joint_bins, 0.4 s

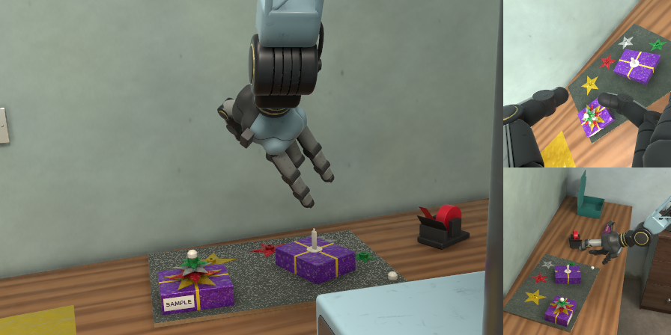R joints -50 22 -32 133 30 -25 131, 714 155 308, 82 -5 -57, -45 -68 -58, 42, tips 0 -40 166, 30 125 157, 0 26 160, -30 125 157. Torso joints 523. Camera -253 371 509, 95 -20 -23, -21 -98 -5

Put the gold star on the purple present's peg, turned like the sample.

133 153 125 91 122 161 139 49 128 136 127 128 128 128 128 127 127 128 128 128 128
